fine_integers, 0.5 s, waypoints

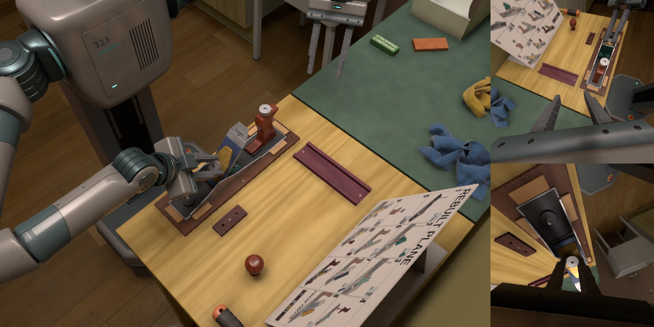R 423 -10 77, 1 71 -71, -83 39 39, 28. L 471 323 193, 25 -44 -86, -87 -50 0, 58. Base. Camera 906 -346 959, -41 37 -83, 70 71 -3
42258,-1026,7696,-12272,22959,9495,2780,47067,32317,19295,24251,-14056,6538,5816,0,0,0

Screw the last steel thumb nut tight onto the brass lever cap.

42307,-1070,7592,1917,29410,12182,0,47069,32340,19280,24250,-14057,6537,5816,35,15,-1
